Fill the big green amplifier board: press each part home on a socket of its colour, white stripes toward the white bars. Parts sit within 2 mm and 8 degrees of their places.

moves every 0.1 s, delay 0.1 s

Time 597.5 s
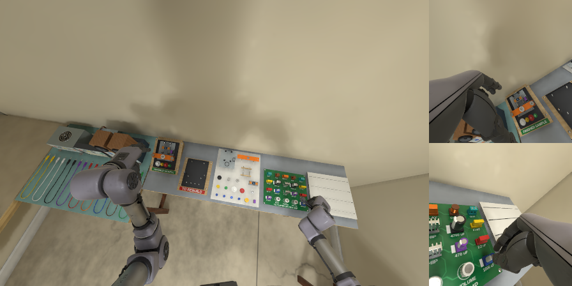C564 R633710261500600500586500551002t515538624i521556625m505555625r489540566l473538559e611625175 L430636295493600506495505400096t515512623i526395624m505394625r484394622l460398603e449648219 E494564

R500498500
hold
hold
R498496501
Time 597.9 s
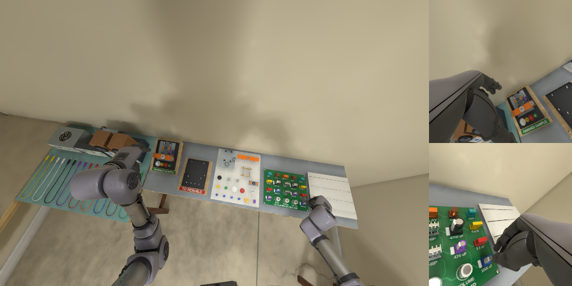C564 R629711263500600500586500551003t515538625i521556625m505556625r489540566l473538559e610626176 L427639295493600506495505400096t515512623i526395624m505394625r484394622l460398603e446651219 E494564

R495492503
R489493506
R482495509
R475497513
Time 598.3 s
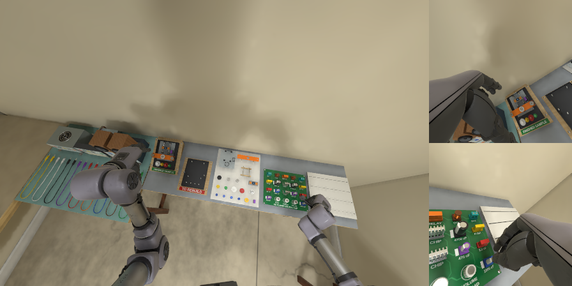C564 R629706263500600500586500551003t515538625i521556625m505556625r489540566l473538559e612624175 L430636295493600506495505400096t515512623i526395624m505394625r484394622l460398603e449648219 E494564

R470498516
R465500519
R462501520
R462502520
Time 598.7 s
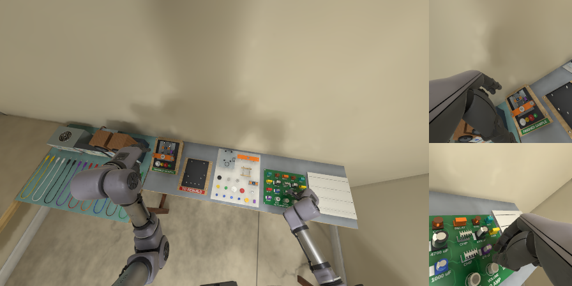C564 R613705272500600500586500551003t515538625i521556625m505556625r489540566l473538559e593638179 L430636295493600506495505400096t515512623i526395624m505394625r484394622l460398603e450648219 E494564

R465503518
R472505514
R478507511
R486511507
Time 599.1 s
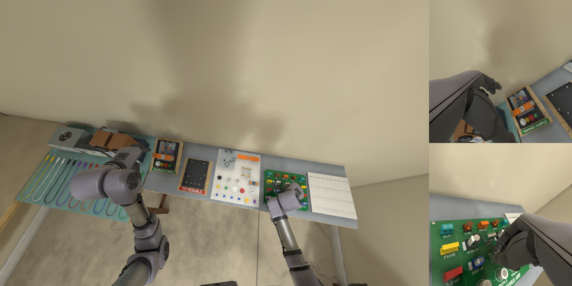C564 R597710279500600500586500551003t515538625i521556625m505556625r489540566l473538559e573648186 L426639295493600506495505400096t515512623i526395624m505394625r484394622l460398603e446651219 E494564

R492514505
R497514502
R499512500
R500508500
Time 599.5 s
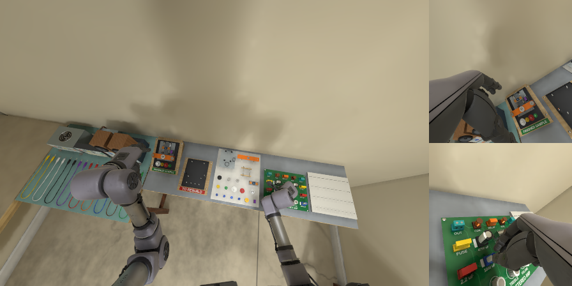C564 R594715281500600500586500551003t515538625i521556625m505556625r489540566l473538559e570649188 L426639295493600506495505400096t515512623i526395624m505394625r484394622l460398603e446651219 E494564

R500506500
R500505499
R499506498
R498508497500500500500
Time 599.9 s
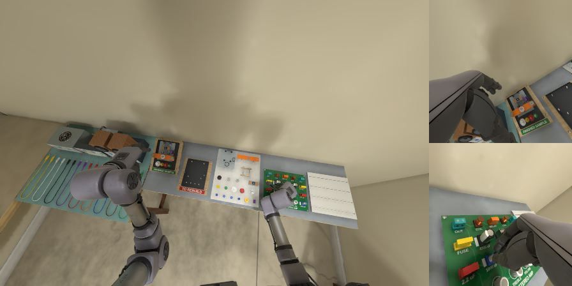C564 R598714280500600500586500551003t515538625i521556625m505554624r489540566l473538559e572646187 L430636295493600506495506400096t515512623i526395624m505394625r484394622l460398603e449648219 E494564

R497510497t500500499m500502502
R496512496m500503503
R495513496
R496509496m500504504
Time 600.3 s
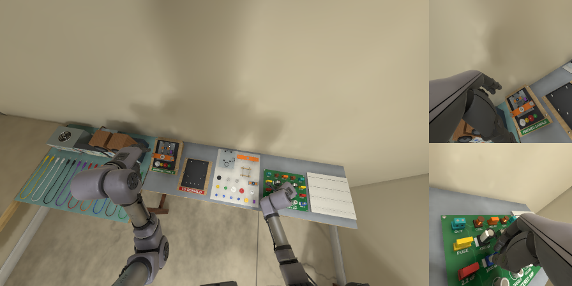C564 R598715280502600501586498551003t515537624i521556625m505553623r489540566l473538559e571647187 L430636295493600506495506400096t515512623i526395624m505394625r484394622l460398603e449648218 E494564

R497505497t501506498i500497499m500502502
R498501498t502515495i499493497m500498499r500500497l500500498
R499496499t503522491i499489496m500493497
R501491500t502518493r500500497l500500498
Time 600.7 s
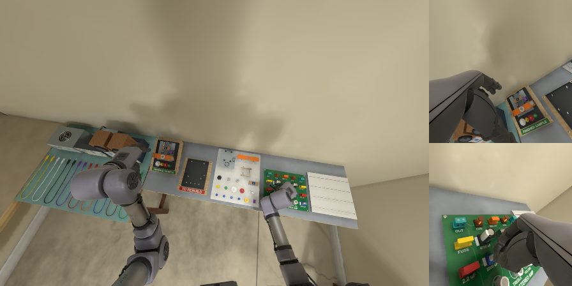C564 R597714280500600500586500551000t515543622i521553624m505553623r489540564l473538558e572646187 L430636295493600506495505400096t515512623i526395624m505394625r484394622l460398603e449648219 E494564

R502488500t502512495i499493497m500496499r500500497l500500498
R500488500t500492503i500503501m500505503r500500503l500500502
R500489500
R500493500r500500504
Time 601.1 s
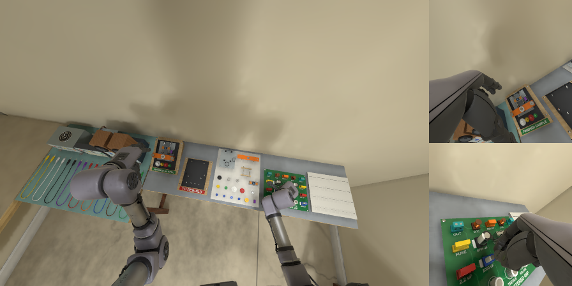C564 R597709280500600500586500551000t515542623i521555625m505554624r489540564l473538558e573646186 L430636295493600506495505400096t515512623i526395624m505394625r484394622l460398603e449648219 E494564

hold
hold
hold
R502497495t500499500i500501500m500501500
R504494488t500495500i500505500m500505500
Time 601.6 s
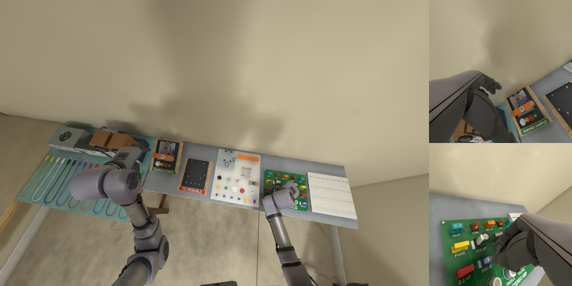C564 R598708280500600500586500551004t515538624i521556626m505556625r489540566l473538559e573646186 L430636295493600506495505400096t515512623i526395624m505394625r484394622l460398603e449648219 E494564

R506493481t500492500i501508500m500508500
R507491477t500490500i501510500m500510500
R509488471t500489500i501511500m500511500
R511486466t500489500i501511500m500511500
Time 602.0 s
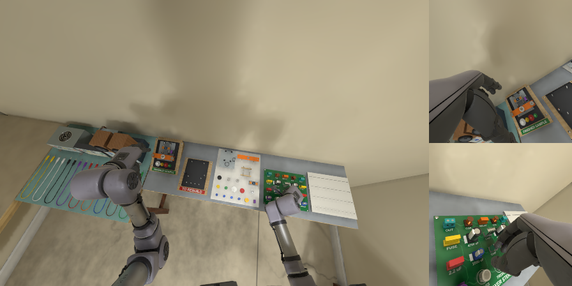C564 R600704271500600500586500551022t515529624i522566626m505566625r489540566l473538559e579640175 L430636295493600506495505400096t515512623i526395624m505394625r484394622l460398603e449648219 E494564

R511486462t500489500i501511500m500511500
R512484459t500488500i501510500m500510500
R512484461t500488500i501510500m500510500
R511485464t500488500i501511500m500511500
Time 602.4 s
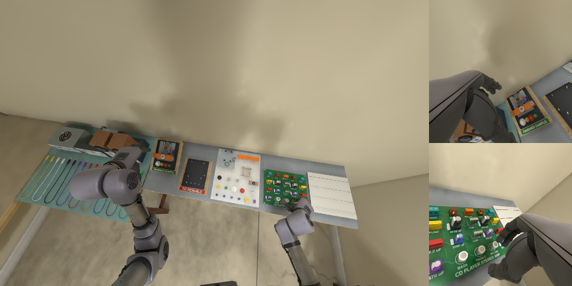C564 R602700254500600500586500551050t515514625i523580626m505580625r489540566l473538559e588630160 L426639295493600506495505400096t515512623i526395624m505394625r484394622l460398603e446651219 E494564

R509488469
R509490472
R507492479
R505493485
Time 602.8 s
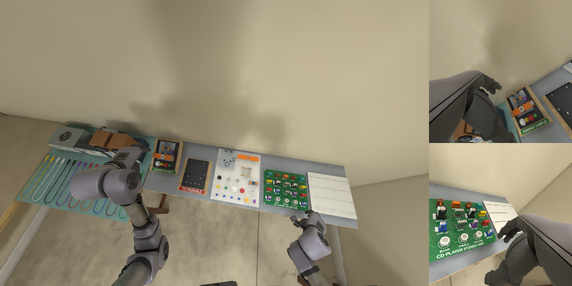C564 R609693241500600500586500551069t515505625i524589626m505589625r489540566l473538559e599615152 L430636295493600506495505400096t515512623i526395624m505394625r484394622l460398603e449648219 E494564

R502497492
R501499497
hold
R500500500
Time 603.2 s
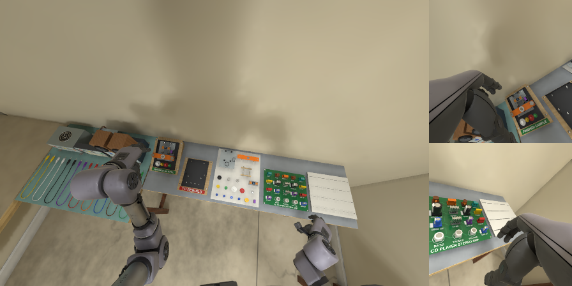C564 R611691237500600500586500551070t515505625i524589626m505589625r489540566l473538559e603609150 L430636295493600506495505400096t515512623i526395624m505394625r484394622l460398603e449648219 E494564

hold
hold
hold
hold
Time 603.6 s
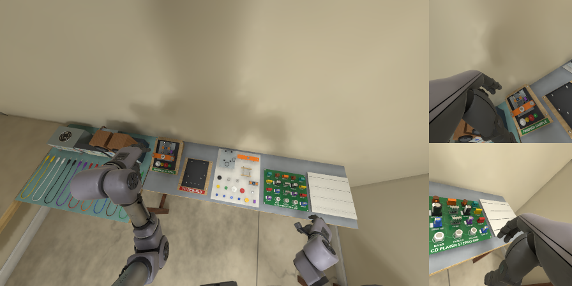C564 R607694238500600500586500551070t515505625i524589626m505589625r489540566l473538559e600612151 L427639295493600506495505400096t515512623i526395624m505394625r484394622l460398603e446651219 E494564

hold
hold
hold
hold
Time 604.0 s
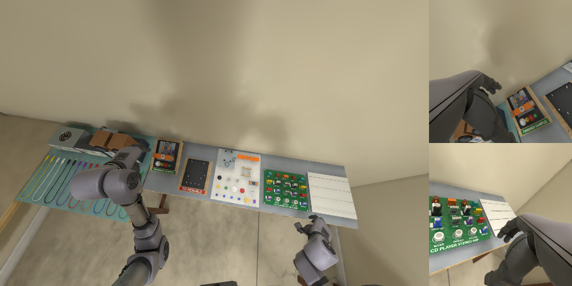C564 R611691237500600500586500551070t515505625i524589626m505589625r489540566l473538559e603609150 L430636295493600506495505400096t515512623i526395624m505394625r484394622l460398603e449648219 E494564

hold
hold
hold
hold
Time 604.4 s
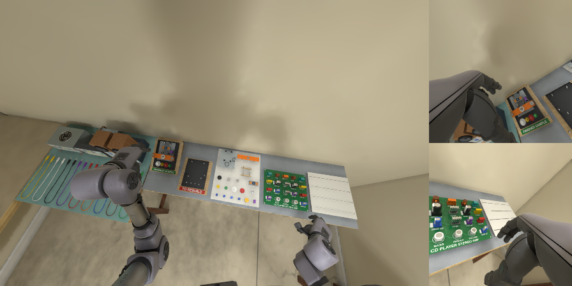C564 R611691237500600500586500551070t515505625i524589626m505589625r489540566l473538559e603609150 L430636295493600506495505400096t515512623i526395624m505394625r484394622l460398603e449648219 E494564

done
